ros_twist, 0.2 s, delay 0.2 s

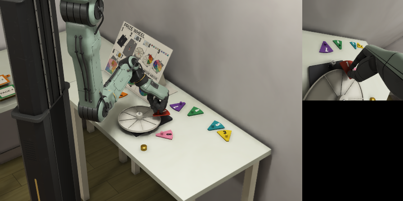R 219 399 82, 2 0 -100, 99 13 1, 0, tips 20 42 149, 22 68 150, 8 53 76, -13 52 67. Base. Camera 735 -1331 1367, -25 79 -56, 95 30 0

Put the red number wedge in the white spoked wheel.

twist: {linear: {x: -0.045, y: 0.009, z: -0.061}, angular: {x: 0.03, y: 0.00, z: 0.18}}
gripper: {position: 0.000}
thumb: {thumb_x: 0.000, thumb_y: 0.000, thumb_z: 0.000}
index: {index_x: 0.000, index_y: 0.000, index_z: 0.000}
middle: {middle_x: 0.000, middle_y: 0.000, middle_z: 0.000}
ring: {ring_x: 0.000, ring_y: 0.000, ring_z: 0.000}
cmd_vel: {linear: {x: 0.000, y: 0.000}, angular: {z: 0.00}}
